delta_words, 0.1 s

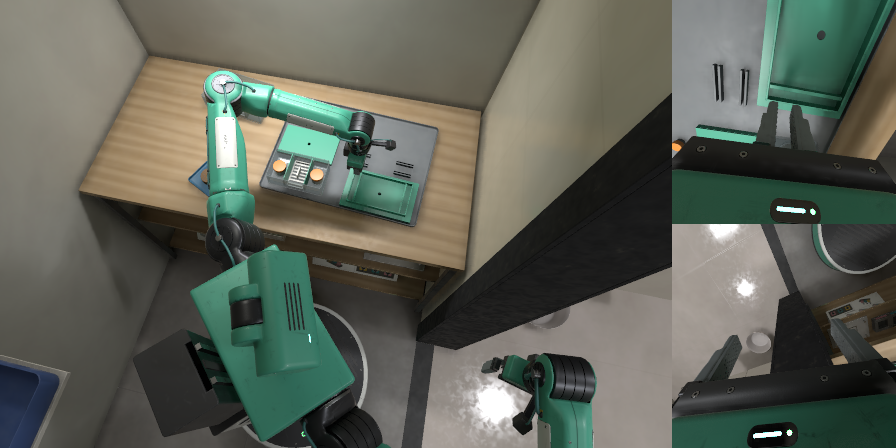R 363 922 25, 0 100 0, -90 0 44, 110. L 55 1127 668, 0 100 0, -27 0 -96, 16. Base. Camera 2014, -1 92 39, 100 1 0

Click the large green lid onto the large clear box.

R right 0 tipaway 0 L right 49 down 7 near 1 cw 1 tipright 1 B500500500
